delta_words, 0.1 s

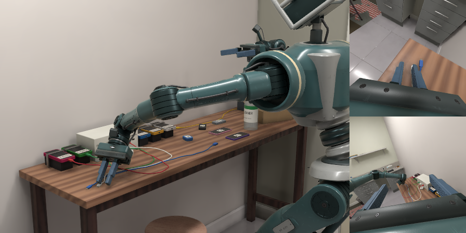R 219 228 1850, -91 7 -42, -42 5 91, 110. L -227 577 1427, -28 70 -66, -92 0 39, 22. Base. Camera 599, 0 25 97, 100 0 0

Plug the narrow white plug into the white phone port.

R right 0 L right 3 up 3 near 1 tipaway 0 close 1 B500500500
